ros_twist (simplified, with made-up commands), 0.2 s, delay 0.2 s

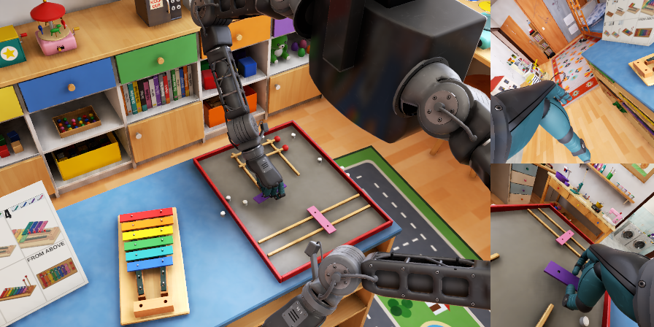R 143 -162 40, 1 1 -100, -18 98 1, 12, tips 18 28 107, 18 64 108, 7 45 63, -10 43 56. L 429 318 239, 0 0 -100, -100 0 0, 96, tips 15 12 123, 21 -106 124, 4 -106 125, -13 -107 122. Camera 716 664 1171, -36 -61 -71, -86 50 1

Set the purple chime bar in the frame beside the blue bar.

right_twist: {linear: {x: 0.220, y: 0.046, z: 0.017}, angular: {x: 0.00, y: 0.00, z: -0.29}}
right_gripper: {position: 0.000}
right_thumb: {thumb_x: 0.000, thumb_y: 0.000, thumb_z: 0.000}
right_index: {index_x: 0.000, index_y: 0.000, index_z: 0.000}
right_middle: {middle_x: 0.000, middle_y: 0.000, middle_z: 0.000}
right_ring: {ring_x: 0.000, ring_y: 0.000, ring_z: 0.000}
left_twist: {linear: {x: 0.000, y: 0.000, z: 0.000}, angular: {x: 0.00, y: 0.00, z: 0.00}}
left_gripper: {position: 0.096}
left_thumb: {thumb_x: 0.000, thumb_y: 0.000, thumb_z: 0.000}
left_index: {index_x: 0.000, index_y: 0.000, index_z: 0.000}
left_middle: {middle_x: 0.000, middle_y: 0.000, middle_z: 0.000}
left_ring: {ring_x: 0.000, ring_y: 0.000, ring_z: 0.000}
